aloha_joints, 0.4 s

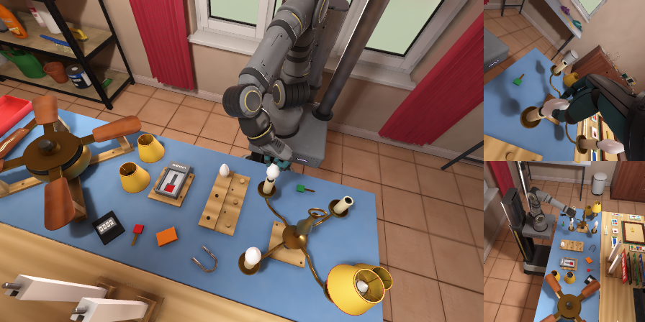R joints -33 -6 -49 114 33 76 -106, 368 7 1015, 0 -1 -100, 16 99 -1, 12, tips 12 22 104, 14 56 105, 5 37 53. Torso joints 497. Base. Camera 704 -23 1511, -54 -10 -83, -27 96 6
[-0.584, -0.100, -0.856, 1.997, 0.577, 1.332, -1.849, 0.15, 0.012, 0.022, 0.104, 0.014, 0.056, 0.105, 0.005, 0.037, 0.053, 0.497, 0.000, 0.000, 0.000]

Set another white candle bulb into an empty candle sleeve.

[-0.218, -0.493, -0.328, 2.352, 0.228, 0.699, -0.637, 0.00, 0.015, 0.034, 0.101, 0.014, 0.047, 0.103, 0.005, 0.038, 0.053, 0.497, 0.000, 0.000, 0.000]
